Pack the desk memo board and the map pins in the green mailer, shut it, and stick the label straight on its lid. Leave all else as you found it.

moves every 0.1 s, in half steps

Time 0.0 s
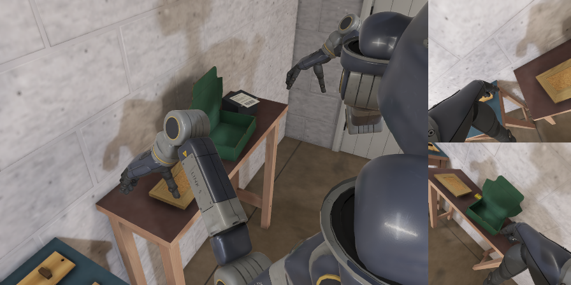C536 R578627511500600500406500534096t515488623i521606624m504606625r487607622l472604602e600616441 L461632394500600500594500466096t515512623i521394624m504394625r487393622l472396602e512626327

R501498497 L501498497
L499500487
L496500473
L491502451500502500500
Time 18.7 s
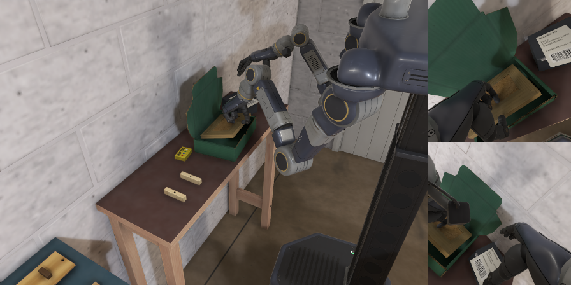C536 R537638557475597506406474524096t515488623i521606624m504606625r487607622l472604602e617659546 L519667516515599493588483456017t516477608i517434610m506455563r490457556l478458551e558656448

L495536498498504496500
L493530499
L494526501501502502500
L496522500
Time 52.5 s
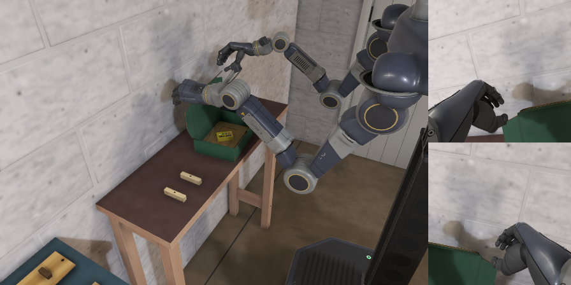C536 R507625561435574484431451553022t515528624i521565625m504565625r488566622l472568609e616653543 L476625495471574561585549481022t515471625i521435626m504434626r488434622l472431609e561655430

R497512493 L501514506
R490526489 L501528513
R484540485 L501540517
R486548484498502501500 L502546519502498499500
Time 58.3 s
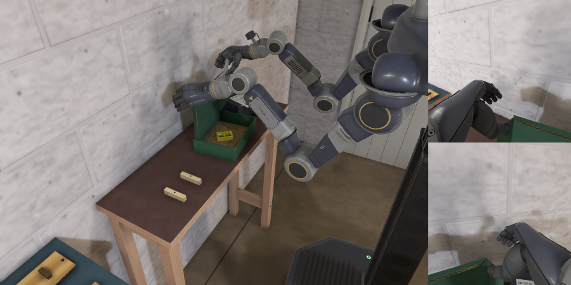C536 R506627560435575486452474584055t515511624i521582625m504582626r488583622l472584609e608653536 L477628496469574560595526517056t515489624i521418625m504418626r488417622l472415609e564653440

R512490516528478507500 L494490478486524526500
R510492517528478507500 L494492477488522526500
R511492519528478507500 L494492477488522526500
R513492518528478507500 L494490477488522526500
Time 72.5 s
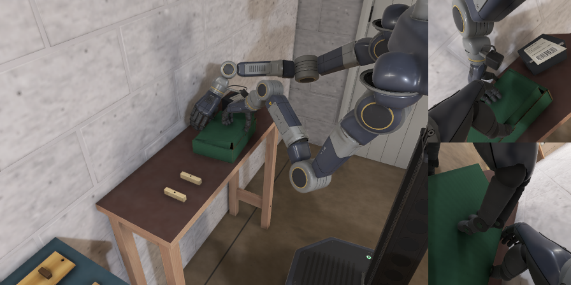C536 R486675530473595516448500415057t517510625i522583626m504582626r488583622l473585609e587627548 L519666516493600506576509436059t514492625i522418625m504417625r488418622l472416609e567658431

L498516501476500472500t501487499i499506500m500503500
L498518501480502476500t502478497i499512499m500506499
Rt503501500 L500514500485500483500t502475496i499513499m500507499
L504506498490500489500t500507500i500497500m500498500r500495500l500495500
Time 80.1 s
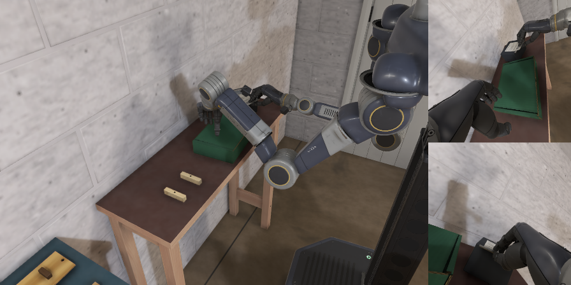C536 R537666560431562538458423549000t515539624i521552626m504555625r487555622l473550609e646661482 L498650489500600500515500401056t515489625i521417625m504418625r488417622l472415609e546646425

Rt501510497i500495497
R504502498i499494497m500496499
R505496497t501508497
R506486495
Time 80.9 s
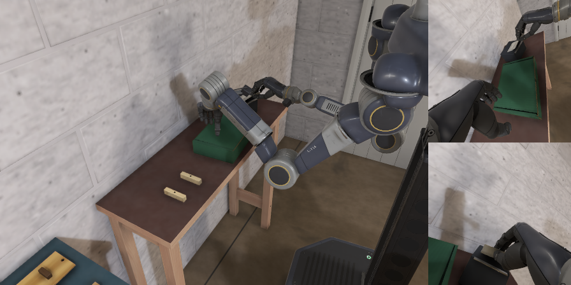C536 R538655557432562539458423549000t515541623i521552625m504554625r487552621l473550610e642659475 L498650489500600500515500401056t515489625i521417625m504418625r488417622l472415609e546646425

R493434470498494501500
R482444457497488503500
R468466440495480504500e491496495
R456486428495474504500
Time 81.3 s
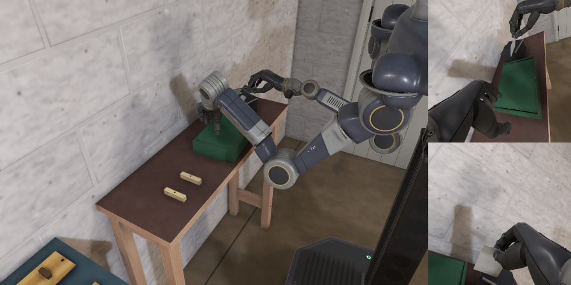C536 R532645545427562529454424546000t515541623i521552625m504554625r487552621l473549609e638656470 L498650489500600500515500401056t515489625i521417625m504418625r488417622l472415609e546646425

R448498421495470504500
R447504419494470505500
R449506422494474505500
R453506427495478504500t500507498i499494498m500496498
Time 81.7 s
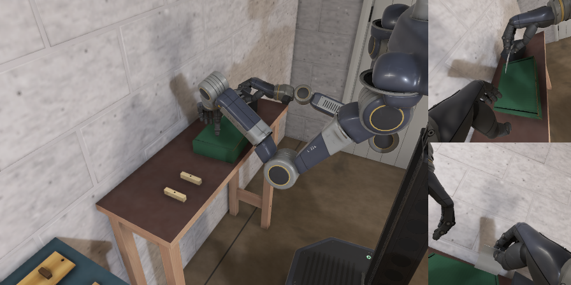C536 R519646527421560510448424539000t515541623i521552625m504554625r487552621l473549609e638659476 L498650489500600500515500401056t515489625i521417625m504418625r488417622l472415609e546646425

R460508437497484503500
R469510448
R480508461
R488504475
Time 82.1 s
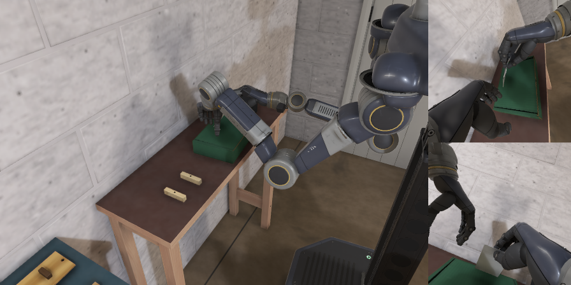C536 R513648517420559506446424537000t515541623i521552625m504553625r487552621l473549609e636658475 L498650489500600500515500401056t515489625i521417625m504418625r488417622l472415609e546646425

R497502488500498500500
hold
hold
hold
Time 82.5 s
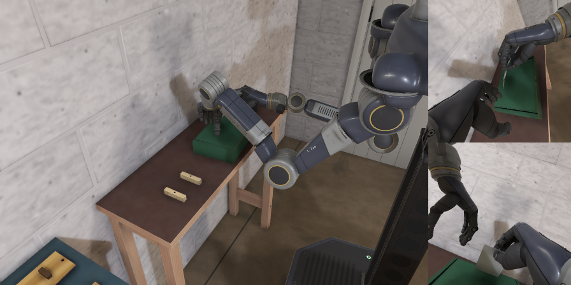C536 R512648516420559505446424536000t515541623i521552625m504553625r487552621l473549609e636658474 L498650489500600500515500401056t515489625i521417625m504418625r488417622l472415609e546646425

hold
hold
R503500501
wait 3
R499502503
R495508504502502499500t500506498i499493497
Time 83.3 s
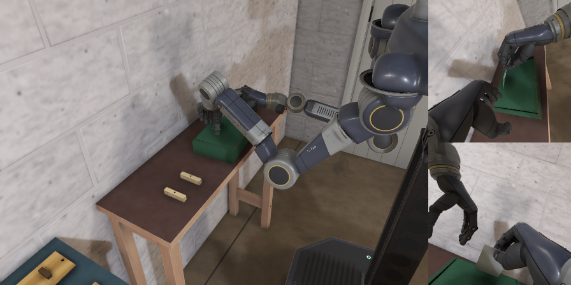C536 R512649517420559506446424536000t515541623i521552625m504553625r487552621l473549609e636658475 L498650489500600500515500401056t515489625i521417625m504418625r488417622l472415609e546646425

R495514503504502498500
R497520499504500498500
R508526498504500498500
R517528494 L503500501500502500500
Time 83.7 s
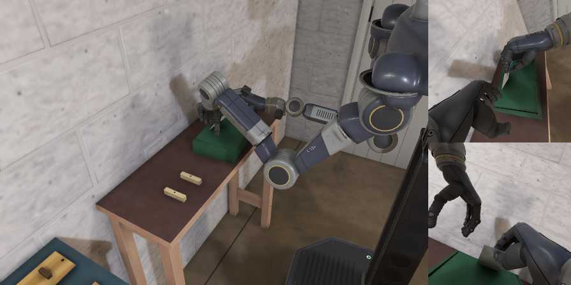C536 R512654517421560508445424535000t515541623i520552625m504553625r487552621l473549609e637659476 L498650489500600500515500401056t515489625i521417625m504418625r488417622l472415609e546646425

R522530490 L501504513498506501500
R522532490 L498510525495510503500
R516532492 L497520541491516504500
R512532497 L497528554489520505500
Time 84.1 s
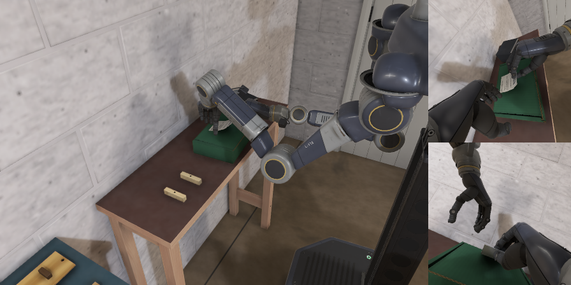C536 R515661514421560508445424535000t515541623i520552625m504553625r487552621l473549609e643660479 L497654496498600495505495400056t515489625i521417625m504418625r488417622l472415609e544643428

R510532498 L495530562489522505500
R510530498 L496528557489522505500
R509522496 L498520543491518504500
R505512497 L499512527495512503500
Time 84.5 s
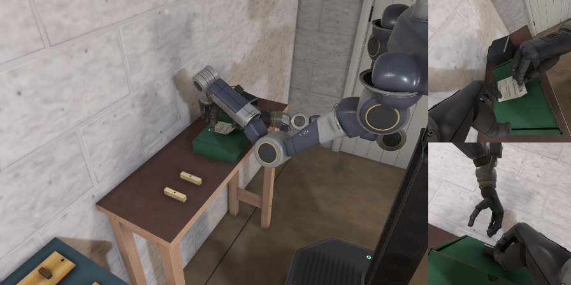C536 R517667514421560508445424535000t515541623i520552625m504553625r487552621l473549609e647661482 L496660507494599487490487401056t515489625i521417625m504418625r488417622l472415609e541637436

R504506498 L501504513
hold
hold
hold
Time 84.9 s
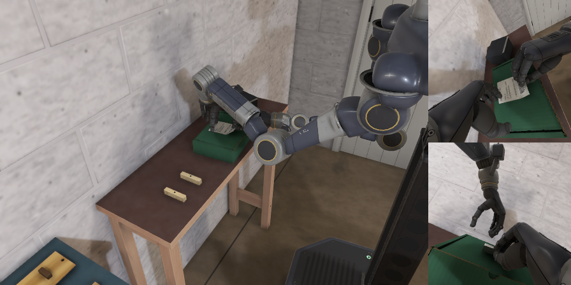C536 R517667514421560508445424535000t515541623i520551625m504553625r487553621l473550610e647661483 L496660508494599487489486402056t515489625i521417625m504418625r488417622l472415609e540635437

hold
hold
Rt500503499i500497499m500498499 L507512510
Rt500501500i500499500m500499500r500499500 L515524522
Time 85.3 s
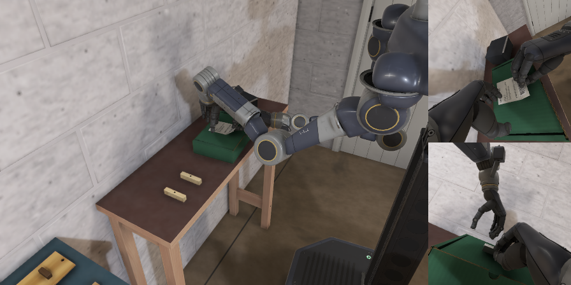C536 R517667514421560508445424535000t515540624i521552625m503553625r487553621l473550610e647661482 L497662509494599487489486402056t515489625i521417625m504418625r488417622l472415609e541636437

Rt500499500i500502500m500502500r500502500l500502500 L518528525
Rt500497500i500503500m500503500r500503500l500503500 L516528521
R502496499t500496500i500504500m500505500r500504500l500504500 L510524511
R502492499t500491500i500510500m500509500r500510500l500513500 L506518504
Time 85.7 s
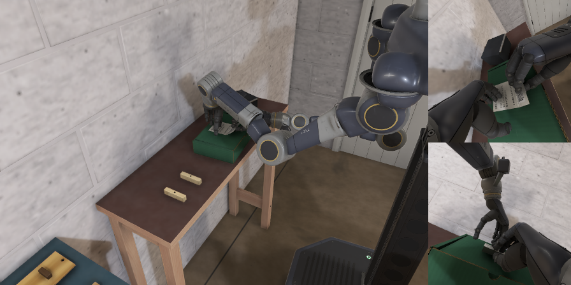C536 R517667514421561508445424535004t514537624i521555625m503557625r487556621l473553610e647661482 L499668513494599487489486402056t515489625i521417625m504418625r488417622l472415609e543637439

R504492498t500486500i500512500m500511500r500510500l500517500 L503510501
R504494498t501485500i500510500r500510500 L502508499
R502494499t501488500
R502494499t502491500 L501508497498500501500i499498500
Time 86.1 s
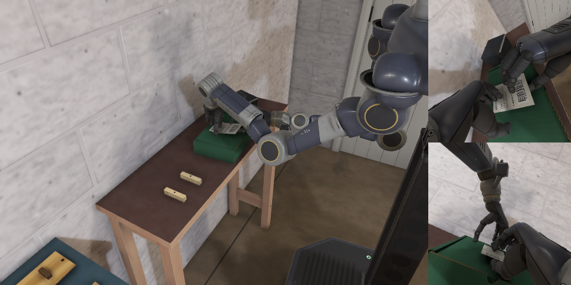C536 R517666514421560508445424535030t515522624i521567625m503567625r487568621l473569610e647661482 L499668513494599488489487401055t515489625i522420625m504418625r488417622l472415609e543638439

R504492498 Li499497500
R504494498t501498500
R509496500497500503500t500504501 Li499496501
R515498500495498504500t499507501
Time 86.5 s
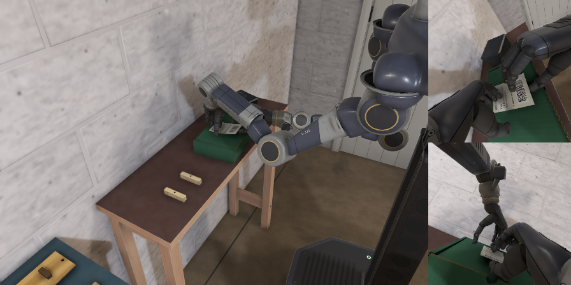C536 R518665514420559507446423535031t516520624i521567625m503567625r487568621l473569610e648661482 L499668513493599488489488401055t515489625i521420625m504418625r488417622l472415609e543638439

R526498495496498502500t499507500 Li499496501
R532498488 Li499495500
R529498487t500502500
R522498490 Li499494500
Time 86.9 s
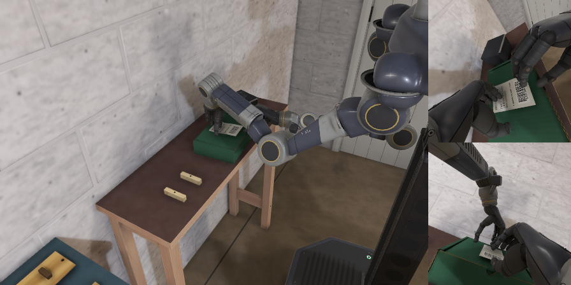C536 R524665511420559505446424536026t515526624i521567625m503567625r487568621l473569610e654660482 L499668513493599488489488401055t515489625i521419625m504418625r488417622l472415609e543638439

R512500497
Li499494500
R500500500
hold
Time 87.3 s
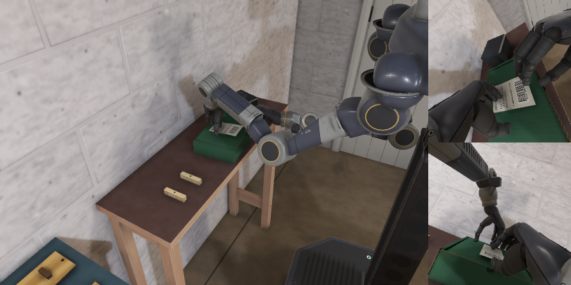C536 R525665511420559505446424536026t515526624i521567625m503567625r487568621l473569610e655659481 L499668513493599488488488401055t515489625i521419625m504418625r488417622l472415609e543638439

R503498501 L501506497i499493501
R508490507508498494500 L503494497
R515482517515494489500 L510484493i499493500
R525470539508496488500 L529482487i500498500
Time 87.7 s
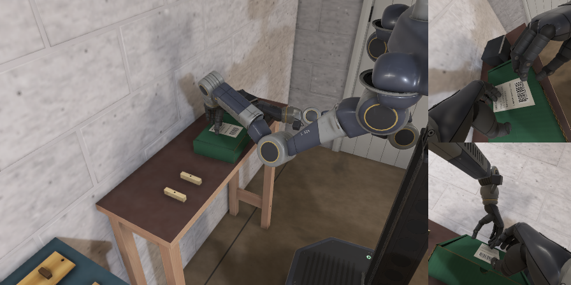C536 R527662514423563507441425530026t515526624i521567625m503567625r487568621l473569610e656659482 L500666512493599488489487401059t515489625i520412626m504418625r488417622l472415609e543638438

R535458557499498489500 L547490478i501504500
R540454563496500491500e494506511 L542504481i501505500
R538456562496500491500e487508510 L525516486
R532464556497500493500e482508513 L510518493
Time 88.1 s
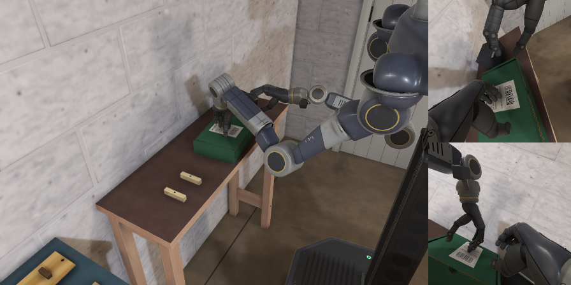C536 R536653528428569505436430532026t515526624i521567625m503567625r487568621l473569610e655660484 L508668509493599487489486402056t515489625i521417626m504418625r488417622l472415609e547644435

R525470544497500493500 L504514498
R519480531 L502508499
R512486521499500498500 L501506497
R506492508499500498500 L501494497
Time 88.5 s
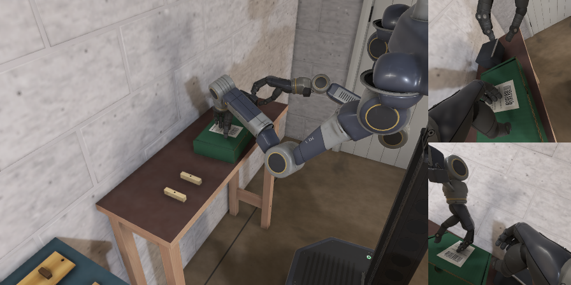C536 R539649534430571504434433533026t515526624i521567625m503567625r487568621l473569610e652662487 L508668509493599488489487401056t515489625i521418626m504418625r488417622l472415609e548645434

L506482495
L527478487
L547486478
L542506481
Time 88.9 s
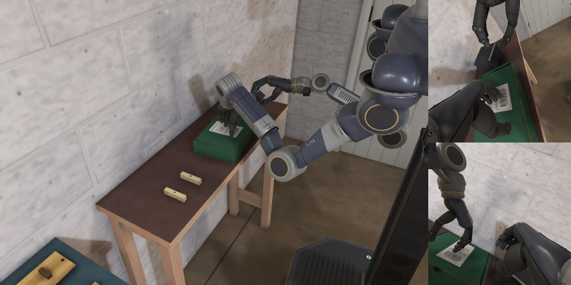C536 R539649534430572504433433533026t515526624i521567625m503567625r487568621l473569610e652662487 L514665506493599487489487401056t515489625i521417626m504418625r488417622l472415609e550647433

L523520487
L508520494
L500514500
L500508500
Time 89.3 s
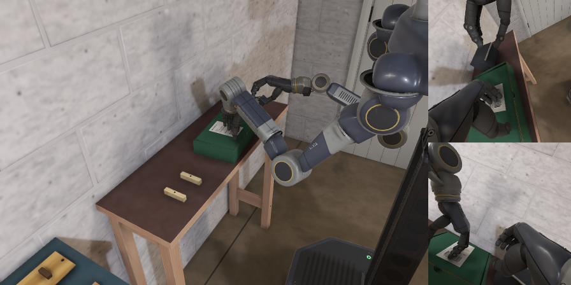C536 R539649534430572504433433533026t515526624i521567625m503567625r487568621l473569610e652662487 L516669505493599488489487401055t515489625i521419626m504418625r488417622l472415609e553650431

Li500499500
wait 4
R500500500 Li499498500
hold
hold
hold
L499500498i500498500
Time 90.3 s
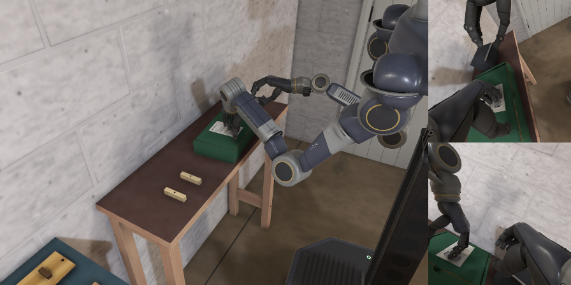C536 R539649534430572504433433533026t515526624i521567625m503567625r487568621l473569610e652662487 L516669505493599488489487401055t515489625i521419625m504418625r488417622l472415609e553650431

L499492498
L496476495i500498500
L492458488i500500501
L485446472502496499500i500501500
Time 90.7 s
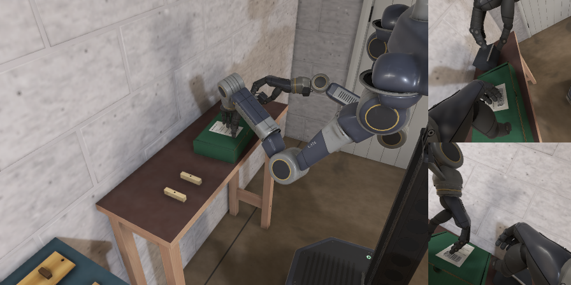C536 R539649534430572504433433533026t515526624i521567625m503567625r487568621l473569610e652662487 L515664504493599487489486402057t515489625i521416625m504418625r488417622l472415609e551648431

L478444457505490497500
R501498497 L471448443508484498500
L469454433512478497500
L470460430513476494500
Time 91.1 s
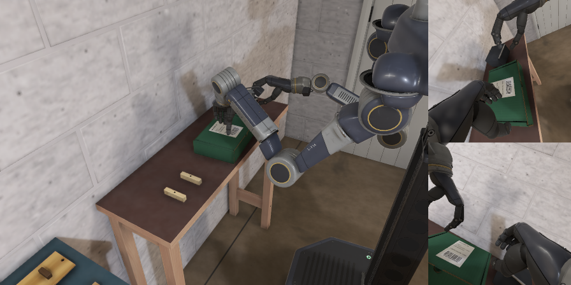C536 R539649534430572504433433533026t515526624i521567625m503567625r487568621l473569610e652662487 L508653492496600493501493400056t515489625i521418625m504418625r488417622l472415609e548648427

L472464434511478495500
L479474450509482496500
L488484468505488497500
L495490485502494499500
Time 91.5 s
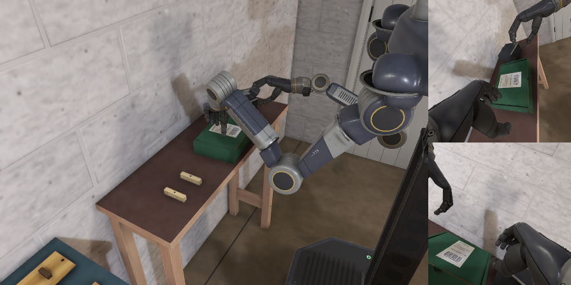C536 R539649534430572504433433533026t515526624i521567625m503567625r487568621l473569610e652662487 L503647481500600500514500401056t515489625i521418625m504418625r488417622l472415609e548648423

L500496496
hold
hold
hold
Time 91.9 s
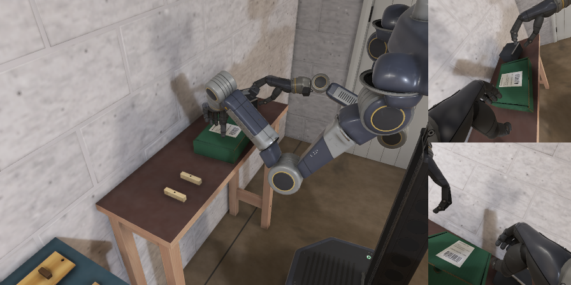C536 R539649534430572504433433533026t515526624i521567625m503567625r487568621l473569610e652662487 L503646481500600500515500401056t515489625i521418625m504418625r488417622l472415609e548648423

hold
hold
hold
hold
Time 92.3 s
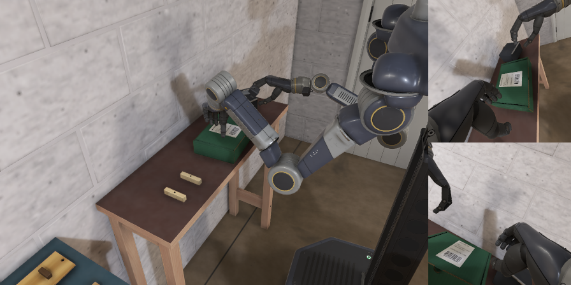C536 R539649534430572504433433533026t515526624i521567625m503567625r487568621l473569610e652662487 L503646481500600500515500401056t515489625i521418625m504418625r488417622l472415609e548648423

done
